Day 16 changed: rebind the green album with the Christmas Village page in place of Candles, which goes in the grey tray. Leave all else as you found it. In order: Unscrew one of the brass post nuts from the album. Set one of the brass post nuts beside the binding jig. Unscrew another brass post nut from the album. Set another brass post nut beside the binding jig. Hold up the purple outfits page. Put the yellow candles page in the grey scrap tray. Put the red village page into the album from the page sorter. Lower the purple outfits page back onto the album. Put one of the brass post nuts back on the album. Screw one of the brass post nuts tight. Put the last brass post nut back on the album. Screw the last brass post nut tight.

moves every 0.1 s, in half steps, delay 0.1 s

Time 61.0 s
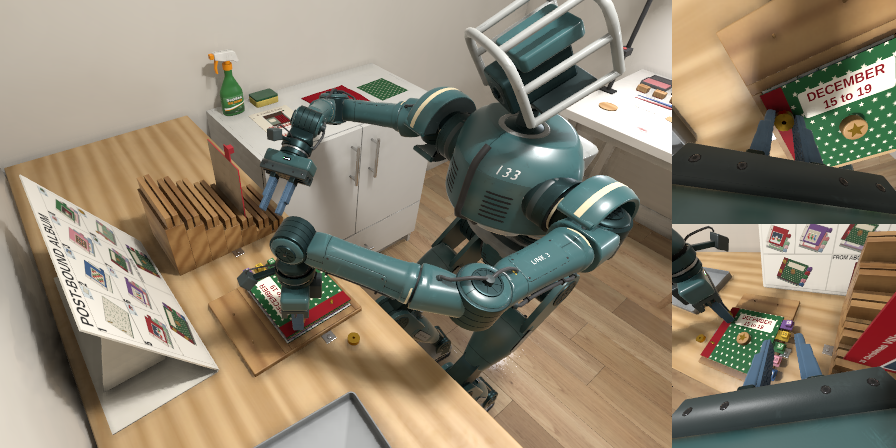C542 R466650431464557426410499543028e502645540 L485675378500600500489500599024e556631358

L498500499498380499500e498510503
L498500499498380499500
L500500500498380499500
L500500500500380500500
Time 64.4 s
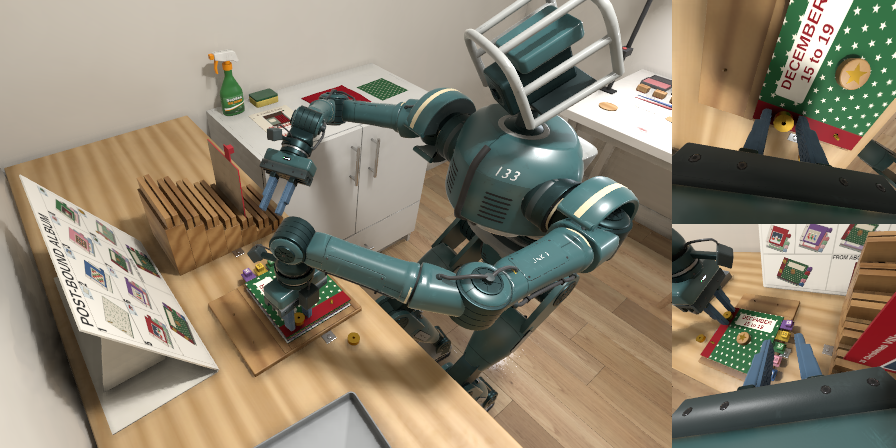C542 R466650431464557426410500543028e501646540 L485675378500600500578499563033e556630358

L500500500502620501500
L500500500500620500500
L500500500500620500500
L500500500502620501500
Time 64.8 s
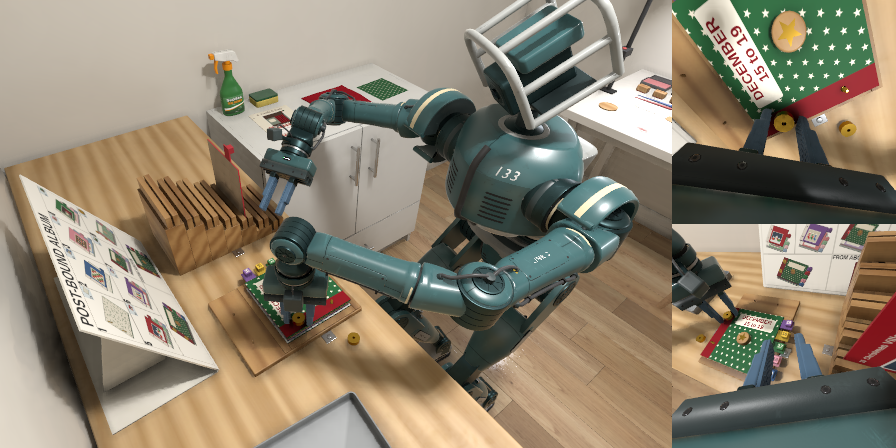C542 R466650431465557426410500543028e501646540 L485675378500600500598500481033e556630358

L500500500502618501500
L500500500500620503500
L500500500499620502500
L500500500500612500488
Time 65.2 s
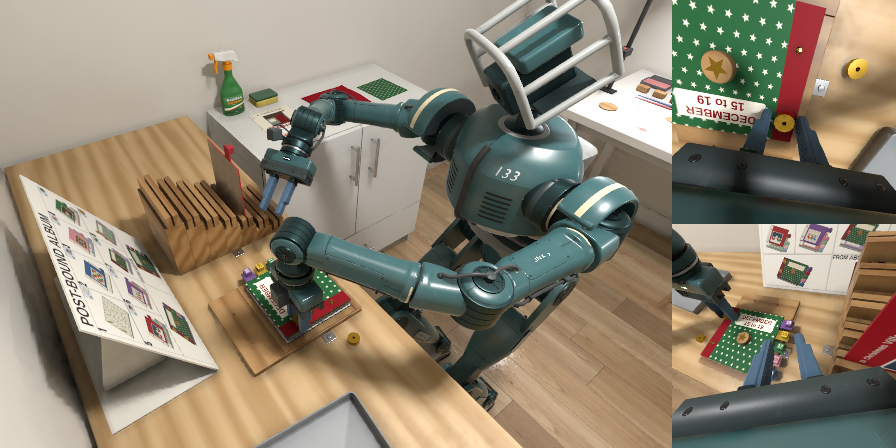C542 R466650431464557426410500543028e501646540 L485675378500600501547501412033e557629358

L500500500500572500500
L500500500500528500500
hold
hold
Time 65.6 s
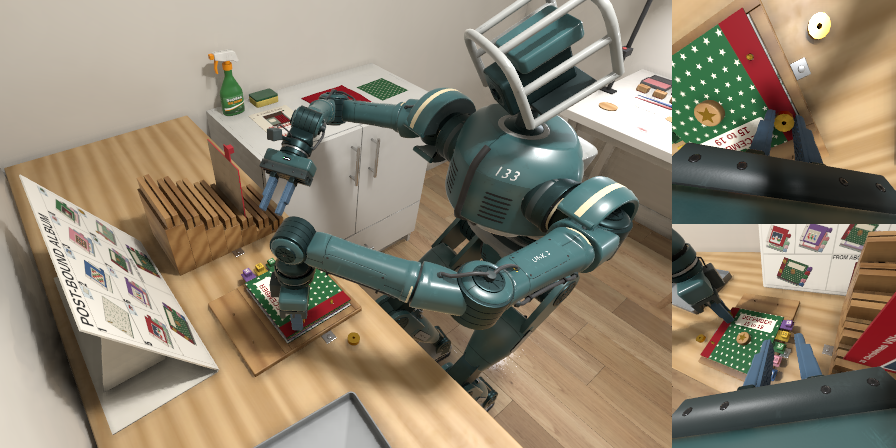C542 R466650431464557426410500543028e501646540 L484675378500600500495500400024e556629358

L500500500500500500496
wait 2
L500500500500450500500
L500500500500402500500
L500500500501382498500e496508502
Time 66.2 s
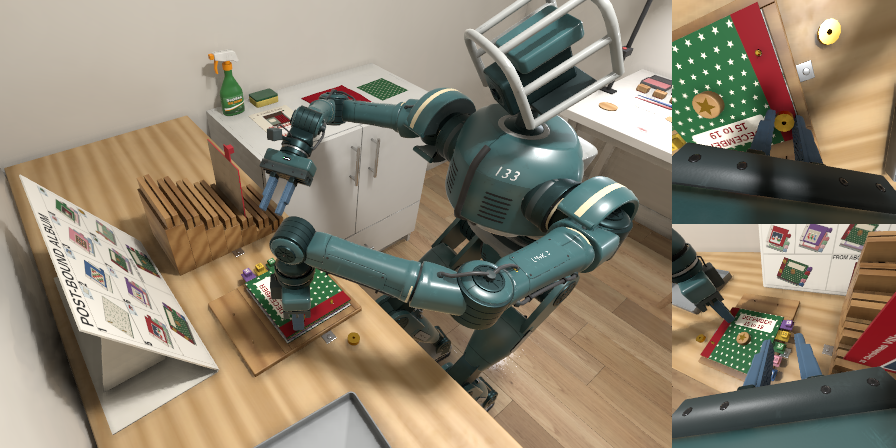C542 R466650431464557426410500543028e501646540 L484675378500600500519500402024e556629358

L500500500500382497500
L500500500498380499500
L500500500498380499500
L500500500500380500500
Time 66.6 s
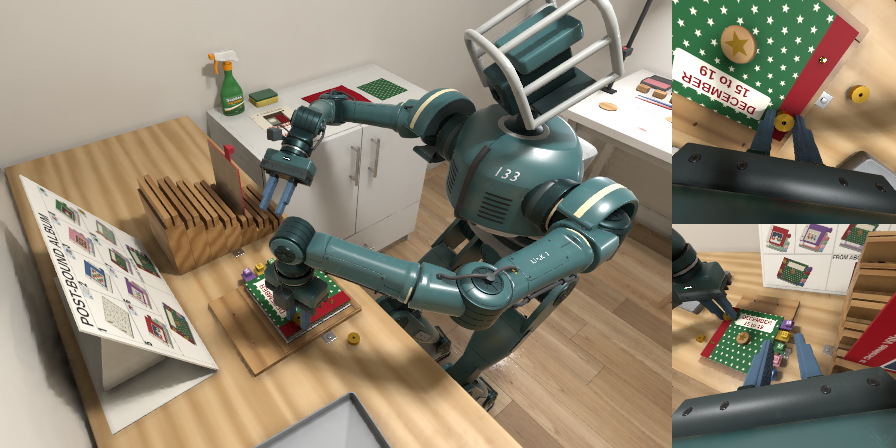C542 R466650431464557426410500543028e501646540 L485675378500600500587500451024e556630358

L500500500500382500500
L499500502498380499500
L499500502498380499500
L499500502498380499500
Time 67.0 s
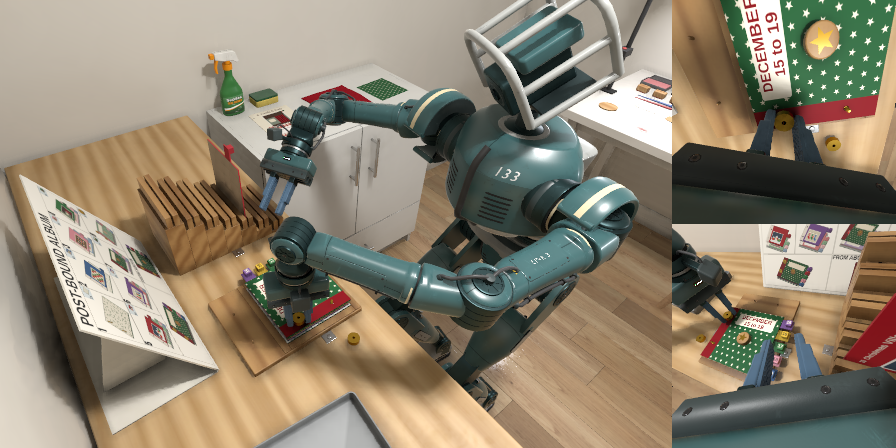C542 R466650431464557426410499543028e501646540 L485675378500600500593500536024e556630358

L499500502500382500500
L499500502500382500500
L499500502500380500500
L499500502501380498500
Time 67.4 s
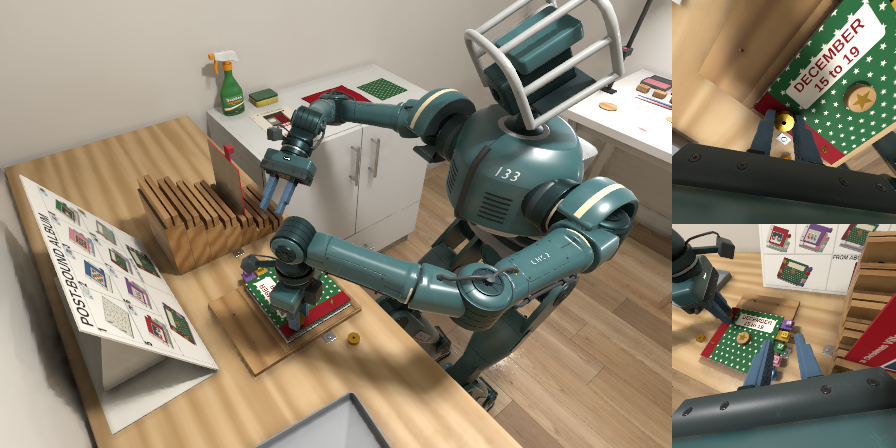C542 R466650431464557426410499543028e501646540 L485675378500600500532500595024e556630358

L500500500501380498500
L500500500498382499500
L498500499498382499500e499510502
L498500499498380499500
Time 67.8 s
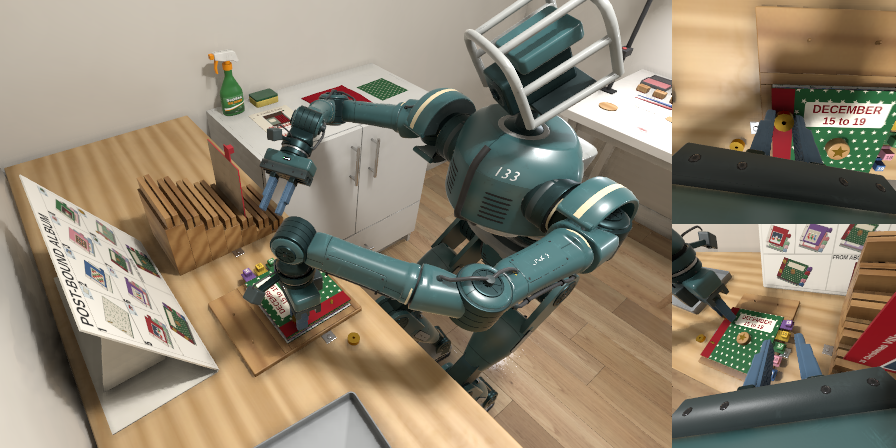C542 R466650431464557426410500543028e501646540 L485675378500600500448500585024e556631358

L500500500498380499500
L500500500498380499500
L500500500500380497500
L500500500500382497500
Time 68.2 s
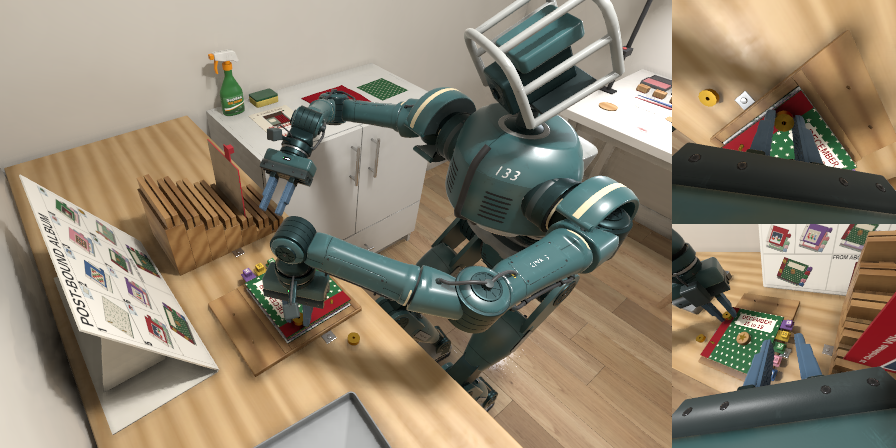C542 R466650431465557426410500543028e501646540 L485675378500600500401500514024e556632358

L500500500498380499500
L500500500498380499500
L500500500501388498510
L500500500501428498509
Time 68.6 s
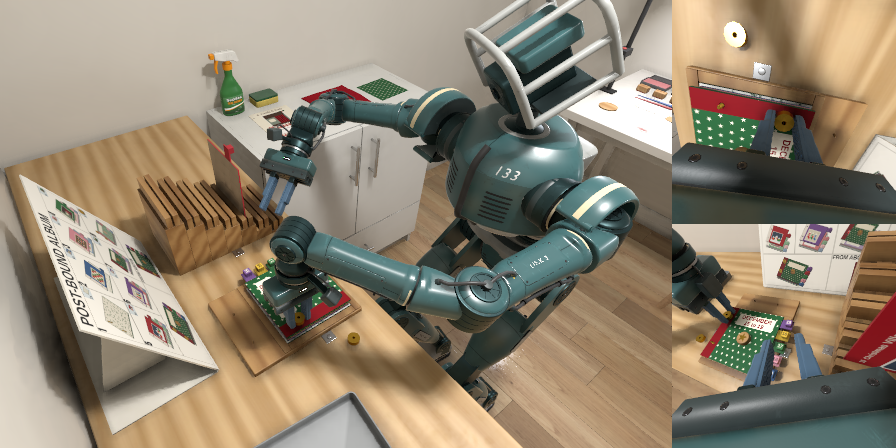C542 R466650431464557426410500543028e501646540 L484675378500600500425500433024e556633358

L501500498500470500500
hold
hold
hold
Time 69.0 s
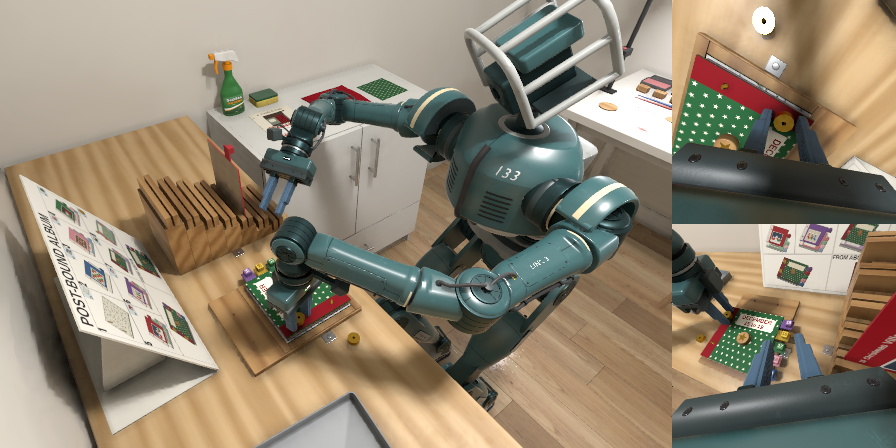C542 R466650431464557426410500543028e501646540 L485675378500600501442500418033e556633358

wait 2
L500500500500548500500
L499500502500598500500
L499500502500620500500
L500500500502620501500
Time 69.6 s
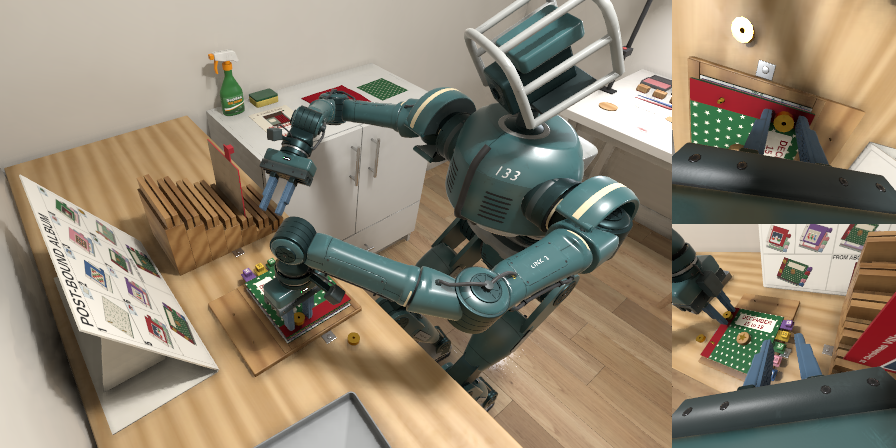C542 R466650431464557426410500543028e501646540 L485675378500600500418500443033e556633358

L500500500502620501500
L500500500500620503500
L500500500500620503500
L500498497502618501500
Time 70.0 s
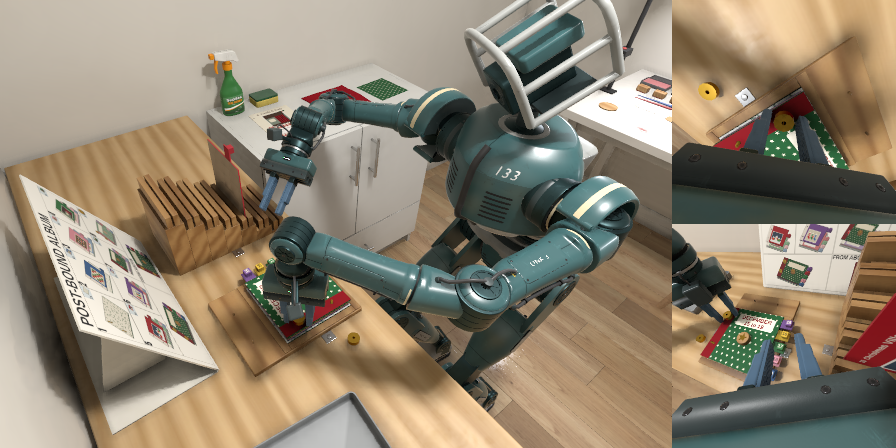C542 R466650431464557426410500543028e501646540 L485675378500600501404500527033e556632358

L500498500500618500500
L499500502499620502500
L500500500500620503500
L501500498502620501500
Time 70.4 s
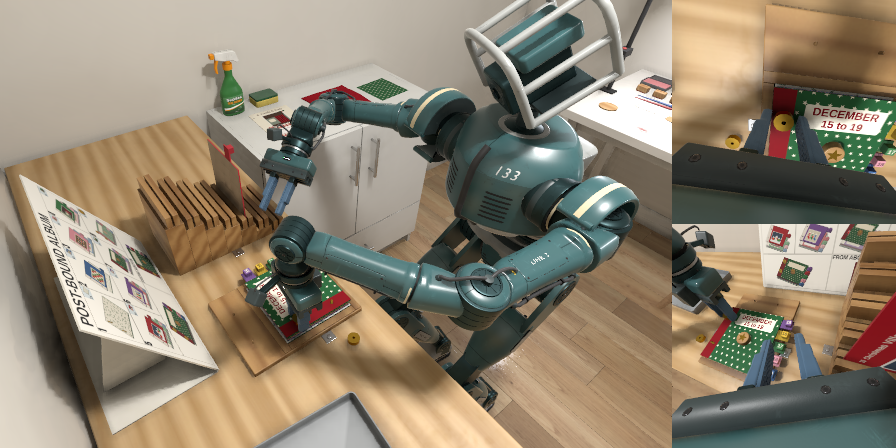C542 R466650431464557426410500543028e501646540 L484675378500600500459500591033e556631358

L500500500502620501500
L499500502502618501500
L499500502502618501500
L500500500502620501500
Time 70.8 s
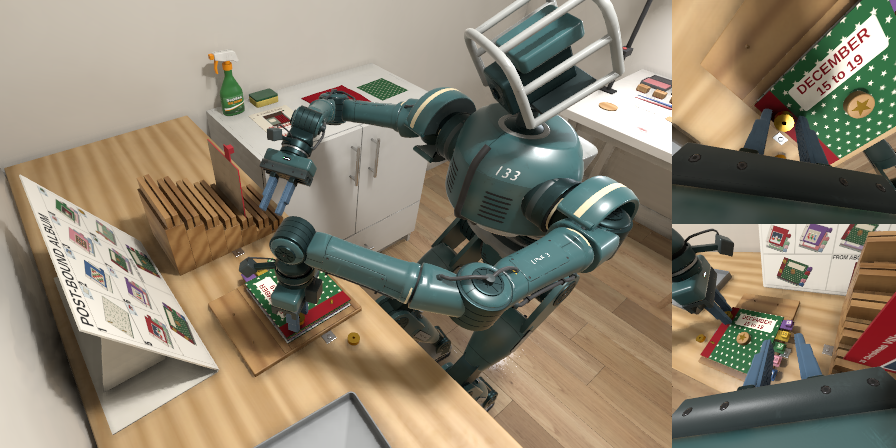C542 R466650431464557426410500543028e501646540 L484675378500600501543499590033e556630358

L500500500499620502500
L500500500500620503500
L500500500502620501500
L500500500500620500500
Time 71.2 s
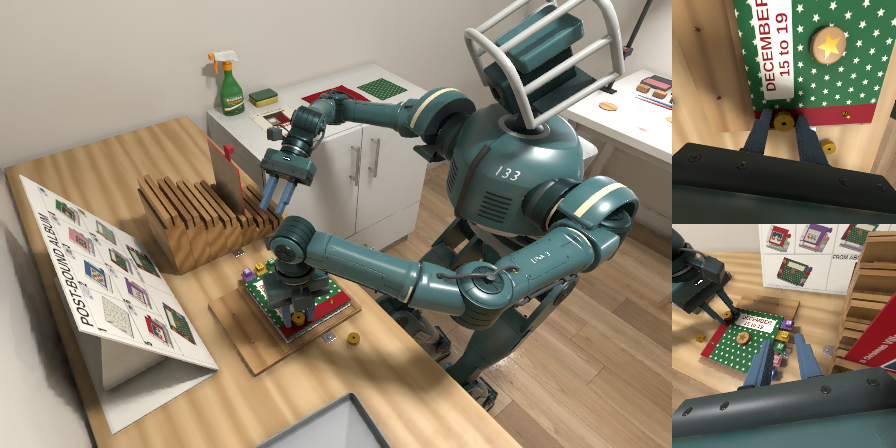C542 R466650431464557426410500543028e501646540 L484675378500600500597500524033e556630358

L500500500500620500500
L500500500502618501500
L500500500502618501500
L500500500500618503500
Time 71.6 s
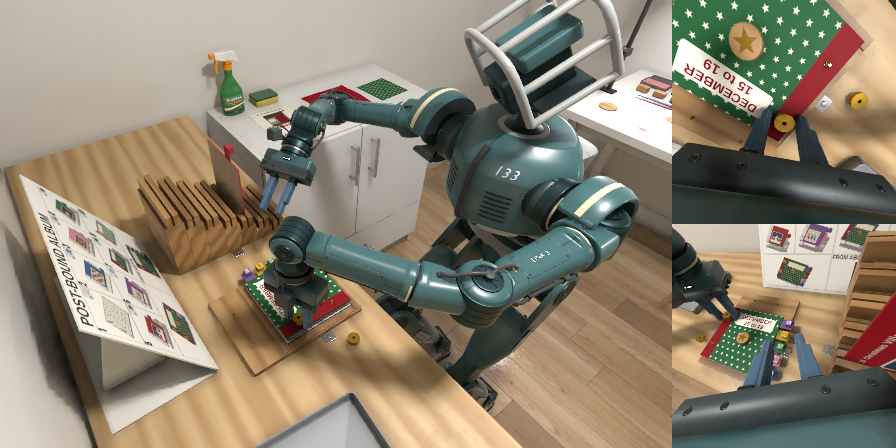C542 R466650431464557426410500543028e501646540 L484675378500600501580500440033e556629358

L500500500500620503500
L501500498500612500488
L500500500500572500500
L499500502500530500500
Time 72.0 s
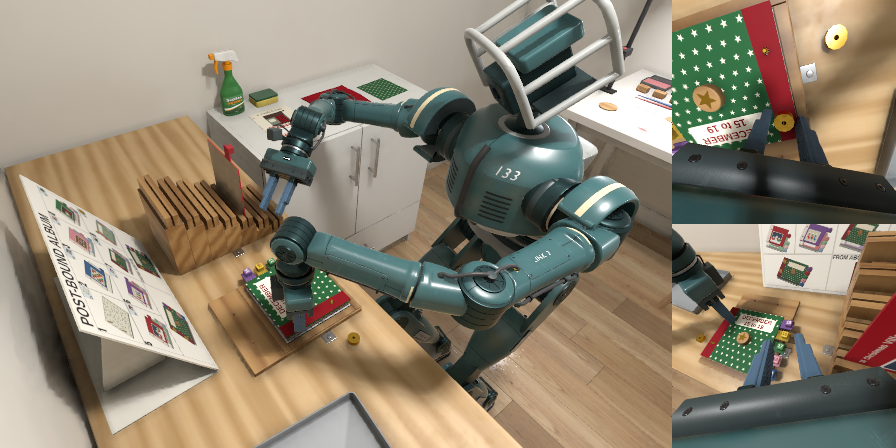C542 R466650431464557426410500543028e501646540 L485675378500600501508501400029e557629358

hold
hold
L500500500500500500495
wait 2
L500500500500450500500
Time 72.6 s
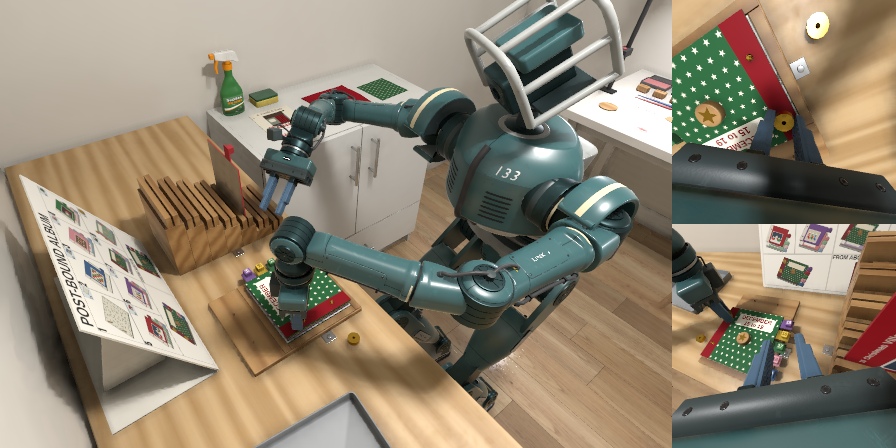C542 R466650431464557426410500543028e501646540 L485675378500600500494500400024e556629358

L500500500500402500500e497510500
L500500500498382499500
L500500500500380497500
L500500500501380498500
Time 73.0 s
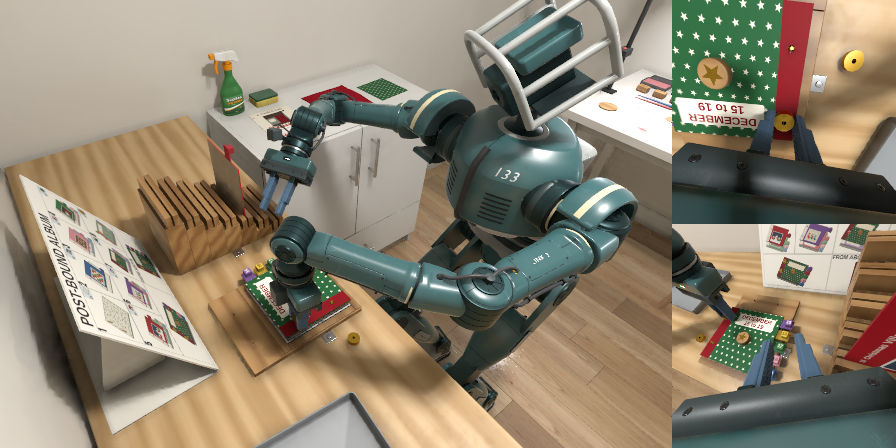C542 R466650431464557426410499543028e501646540 L485675378500600500558500419024e556630358

L500500500500380500500
L500500500498382499500
L500500500498380499500
L499500502498380499500
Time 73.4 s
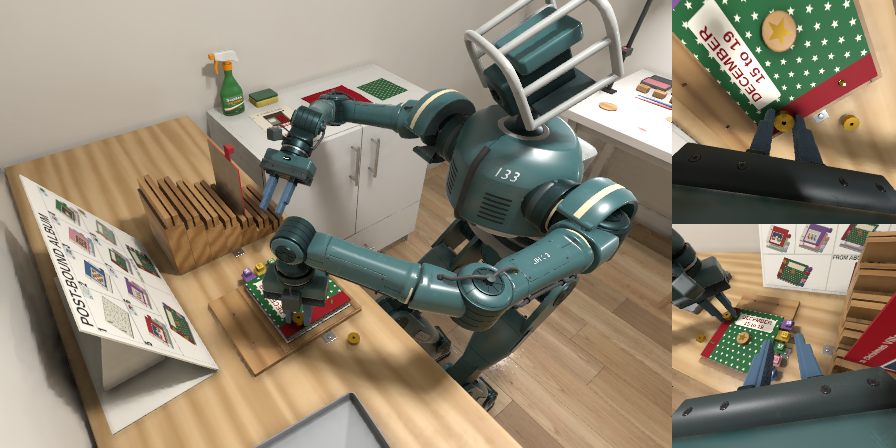C542 R466650431464557426410499543028e501646540 L485675378500600500600500493024e556630358

L499500502500380497500
L499500502501380498500
L500500500500380500500
L500500500500380500500
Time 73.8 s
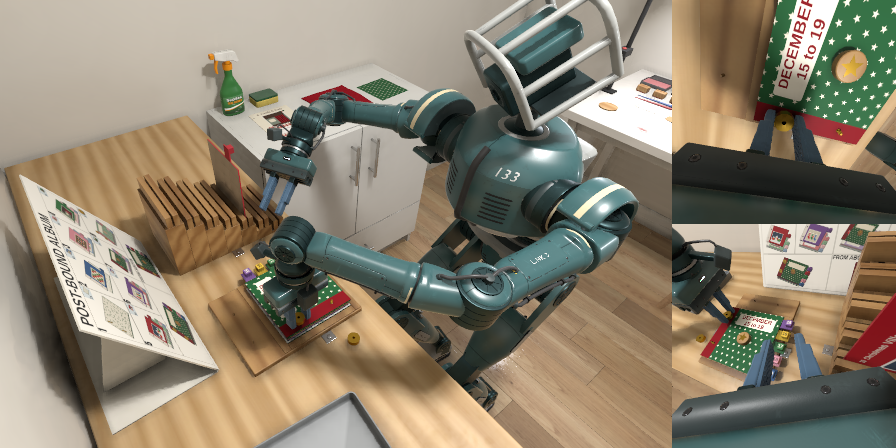C542 R466650431465557426410500543028e501646540 L485675378500600500569500572024e556630358

L500500500498380499500
L500502500498380499500
L500502500500380497500
L500502500500382497500
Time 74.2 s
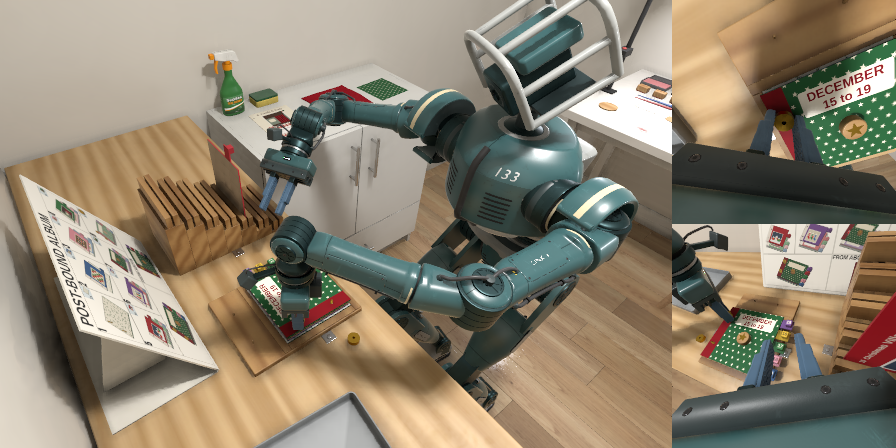C542 R466650431464557426410500543028e501646540 L485675378500600500488500599024e556631358

L500502500498380499500
L500502500498378499500
L500502500500380500500e498510499
L500502500500380497500
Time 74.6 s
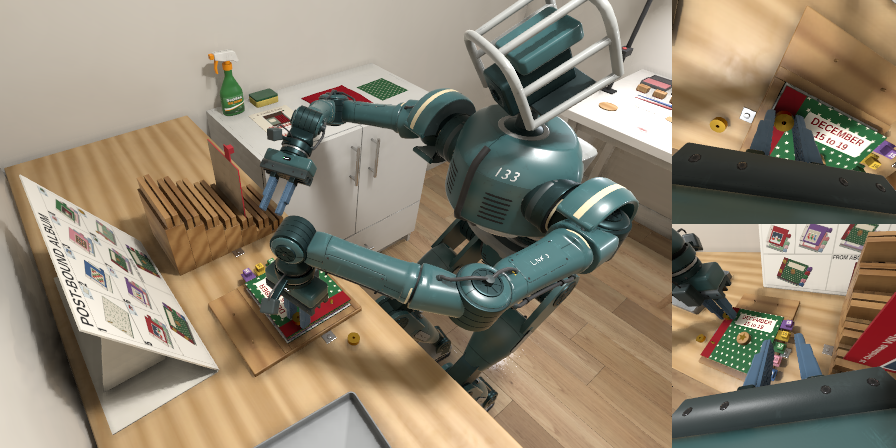C542 R466650431464557426410500543028e501646540 L484675378500600500416500554024e556631358

L500502500500380497500
L500502500498380499500
L500502500498380499500
L500502500500380500500
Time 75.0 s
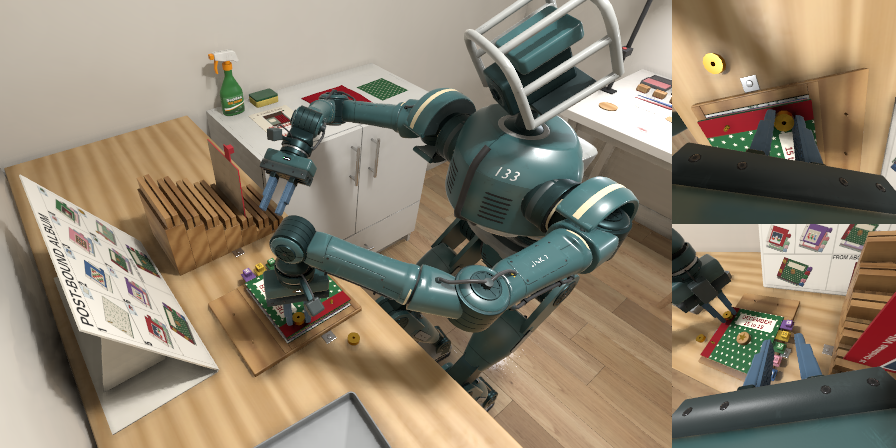C542 R466650431465557426410500543028e501646540 L485675378500600500405500469024e556632358

L500502500501388498500
L500500500501430498500
L500498500
L500496500500496500500
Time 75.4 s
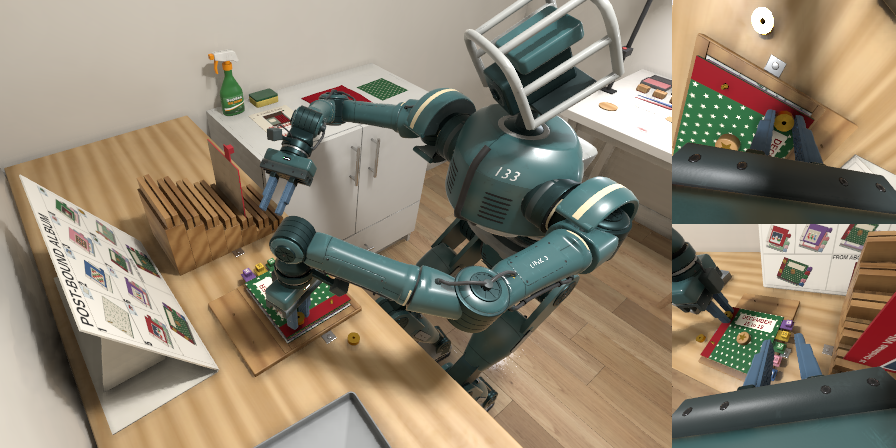C542 R466650431464557426410500543028e501646540 L484675378500600501442501418024e556633358

hold
hold
hold
hold
L501482498500506500500
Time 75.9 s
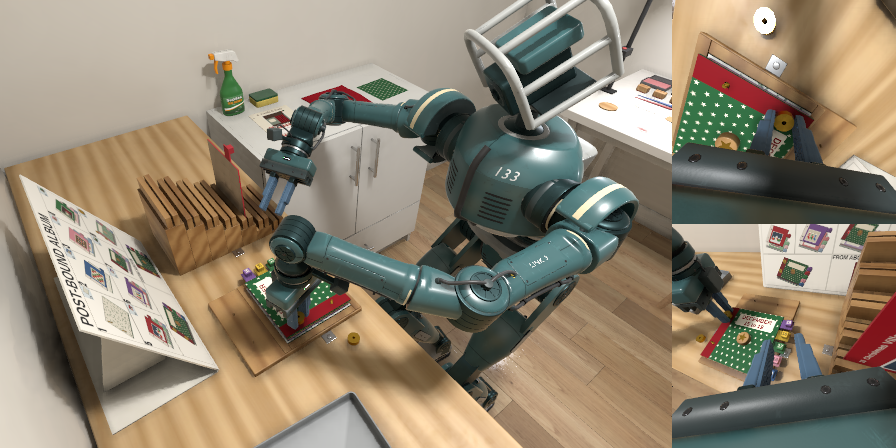C542 R466650431464557426410500543028e501646540 L484674378500600501443501418024e556633358

L502466497500516500500
L507470490500544500500
L512490484500574500500
L515500481499592502500
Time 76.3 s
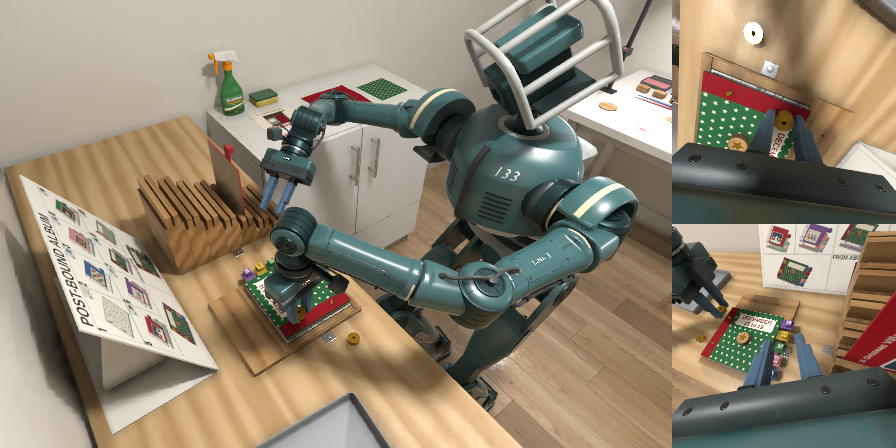C542 R466650431464557426410500543028e501646540 L486669376500600500426501433024e556630358

L517502481500602503500
L517500481500604500500
L517500481500602500500
L516500482500602500500
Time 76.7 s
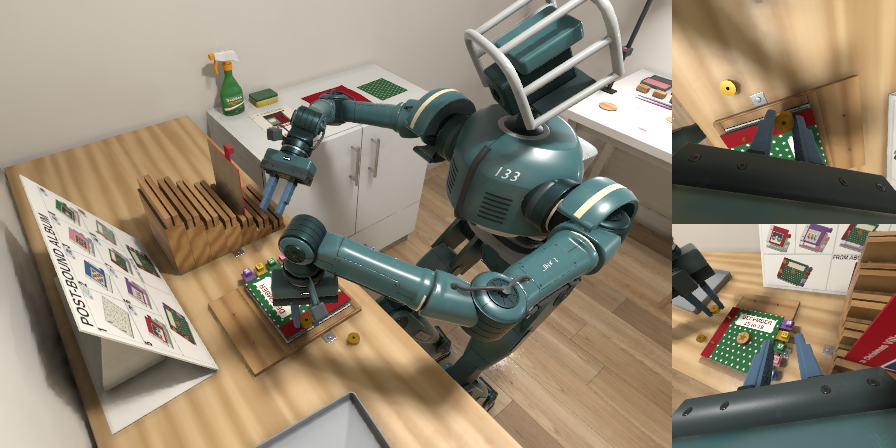C542 R466650431465557426410500543028e501646540 L489670372500600500400500501024e560630353

L516502479500604500500
L516502479500606500500
L516500479502604501500
L517500481502604501500
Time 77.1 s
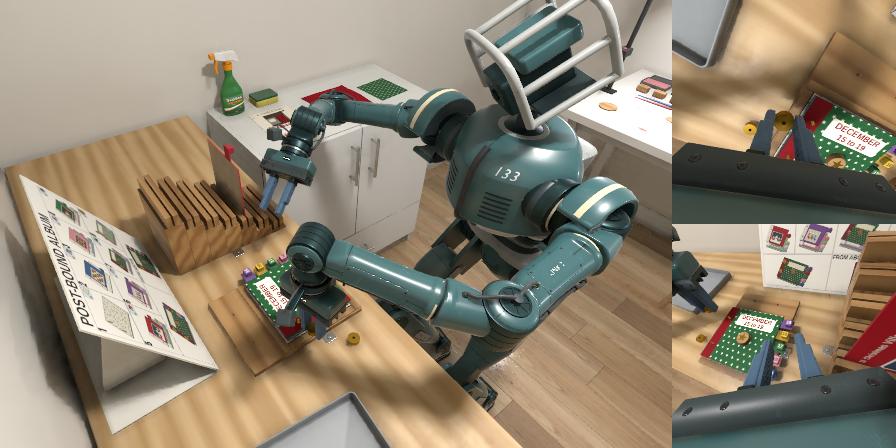C542 R466650431465557426410500543028e501646540 L493670368500600500429500570024e563630349

L517500481500604500500
L516502479499604502500
L515506481500596500500
L511528486500570500500
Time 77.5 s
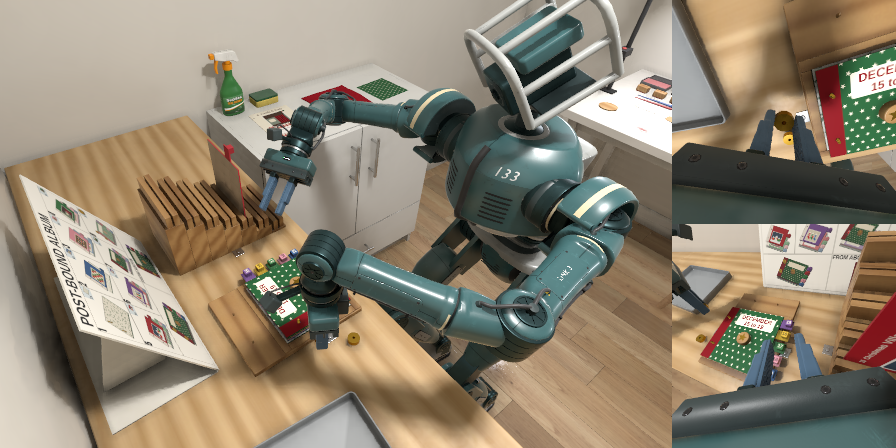C542 R466650431465557426410500543028e501646540 L496670364500600500497500600024e567630344

L506550492500542500500
L504558495500518500500
L501550498
L502536501
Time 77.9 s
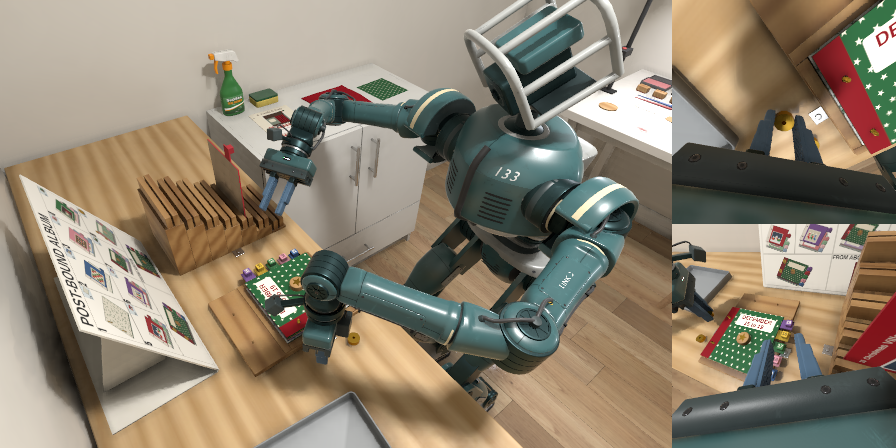C542 R466650431465557426410500543028e501646540 L498680362500600500524500597024e569634342

L499522502500502500512
L500510500
hold
hold
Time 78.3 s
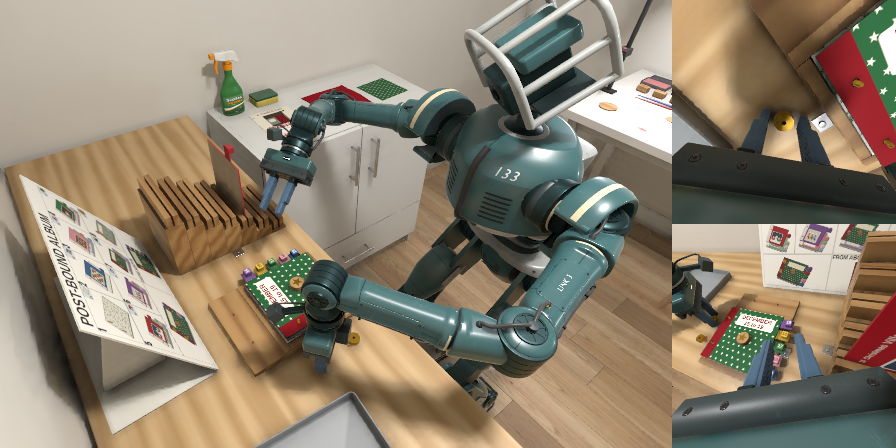C542 R466650431464557426410500543028e501646540 L498684362500600500525500597036e569637342

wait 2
L500476500
L500450500
L495428504500500503500
L490426510504502508484
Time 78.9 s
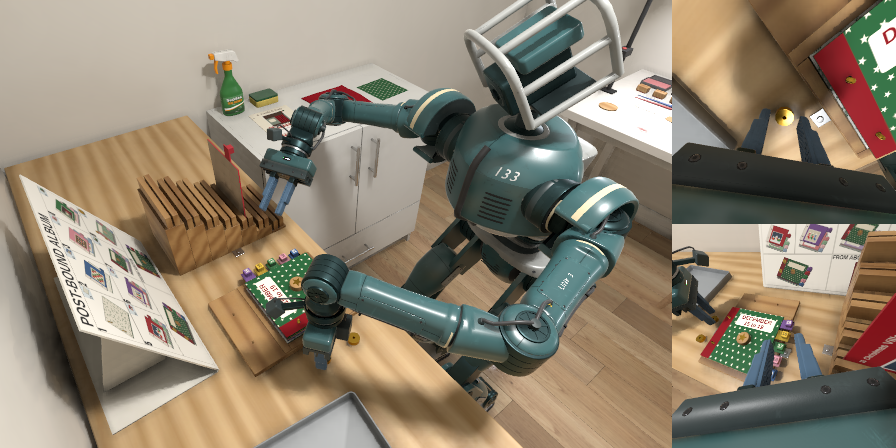C542 R466650431465557426410500543028e501646540 L498679362500600500525500597036e569634342

L472446527511508519500
L453474542517516531500
L443492552518518539500
L441494553520518540500
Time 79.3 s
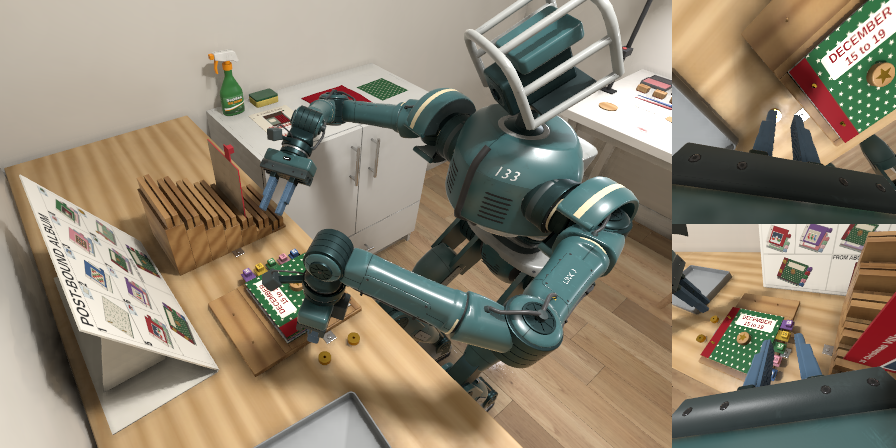C542 R466650431464557426410500543028e501646540 L492668367487599507531497595020e569631342

L441492553520518540500
L441494553520518540500
L441494553520520543500
L444492553521520541500
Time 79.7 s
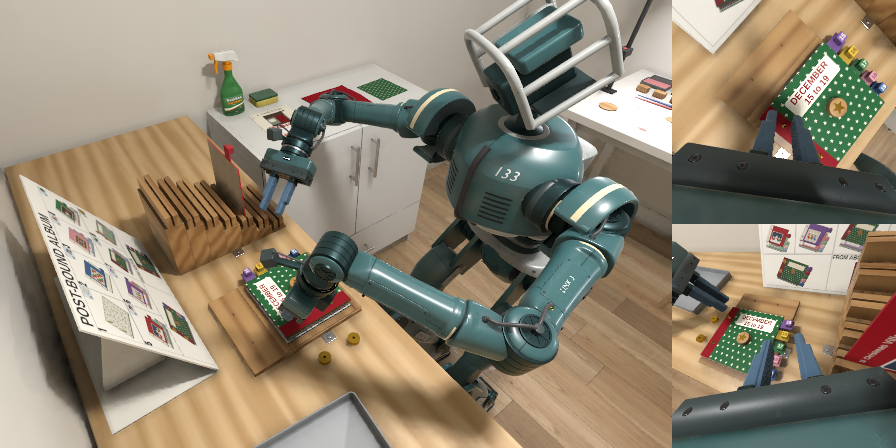C542 R466650431464557426410500543028e501646540 L479667379461589524544495590020e569637342

L445492551520518540500
L448492551518516539500
L458494541516514532500
L471494528511510521500
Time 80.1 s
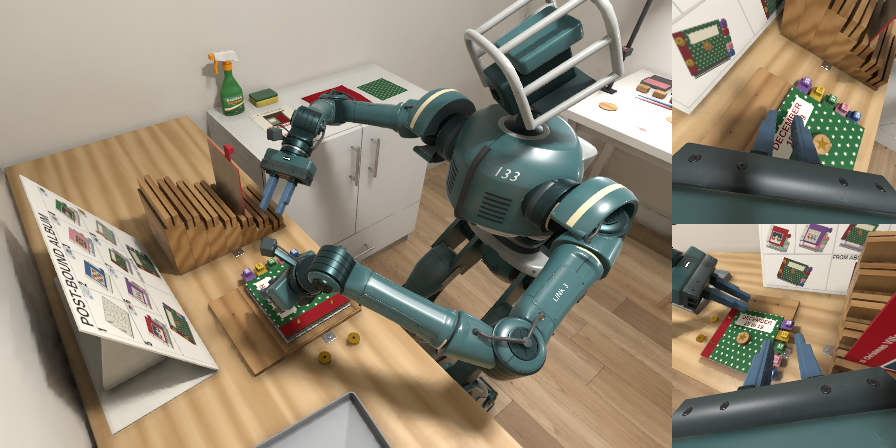C542 R466650431464557426410500543028e501646540 L468665390442570542557498582020e568646344

L485496513506504512500
hold
hold
hold
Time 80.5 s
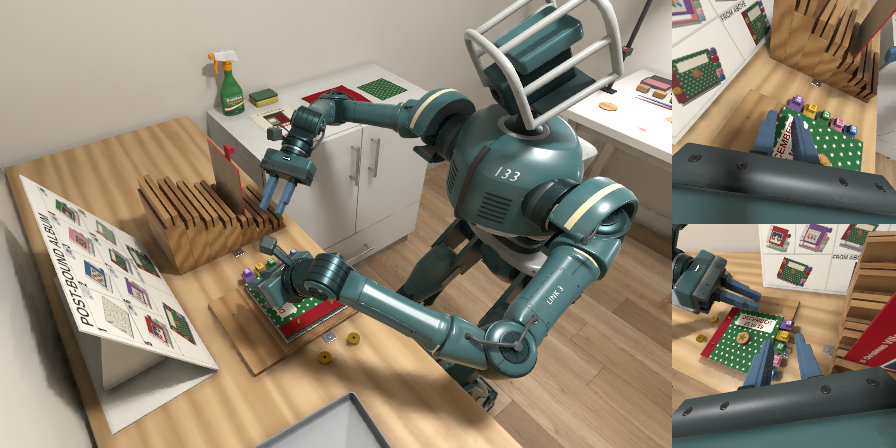C542 R466650431464557426410500543028e501646540 L464664394437561548561500579020e568650346

L488510519500510500500
L478518539500518500500
L472522549501522498500
L471522551500524500500
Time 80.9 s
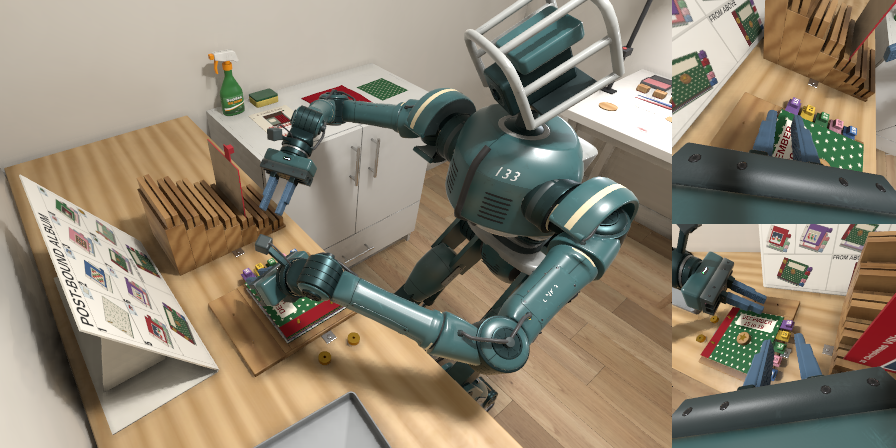C542 R466650431464557426410500543028e501646540 L461666398441561552566500575020e565650350

L472522549500524500500
L473522545500520500500
L480520533500514500500
L490520520500508500500
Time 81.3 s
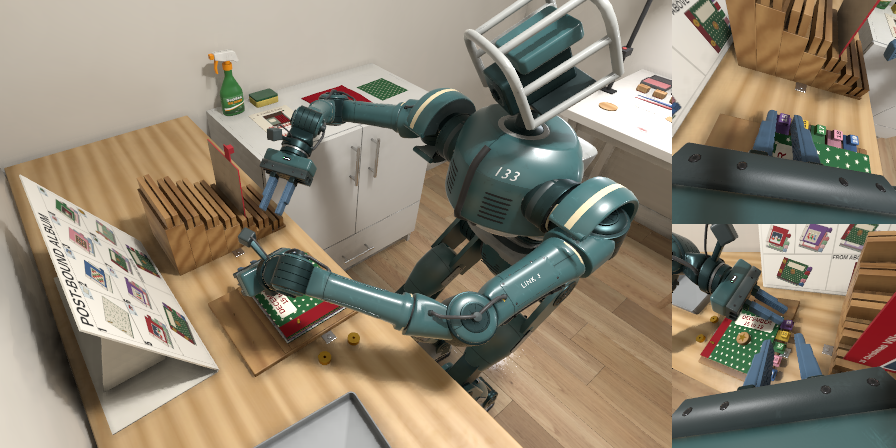C542 R466650431464557426410499543028e501646540 L455671408450561561578500563020e556649362

L496520509
L496520505
L498512503
hold
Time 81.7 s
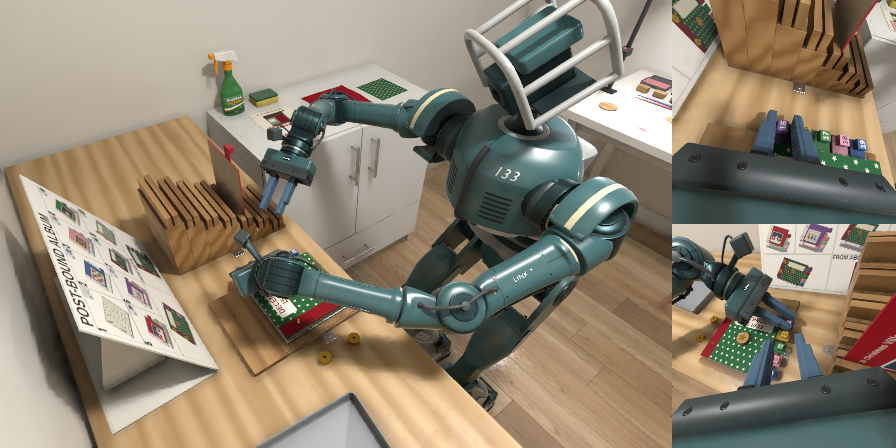C542 R466650431464557426410499543028e501646540 L454675411453561563580500560020e554650367

hold
L500500497500500500480
hold
L500500500
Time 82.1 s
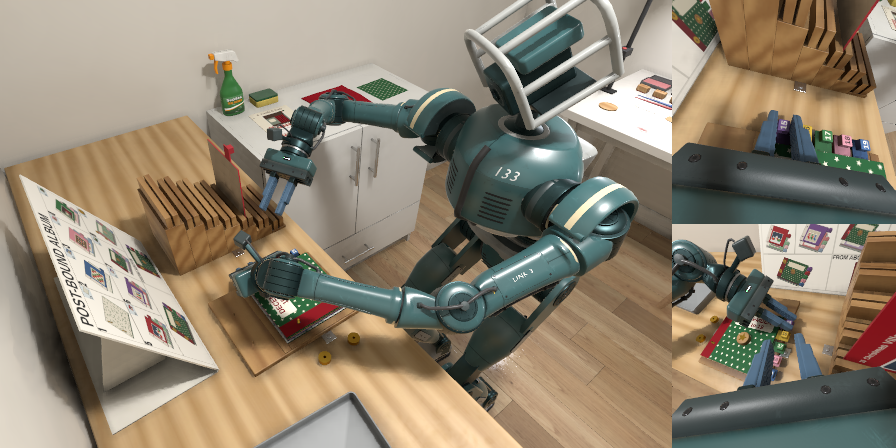C542 R466650431464557426410500543028e501646540 L453675411453561563580500560015e554650367

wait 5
L500500503
hold
hold
hold
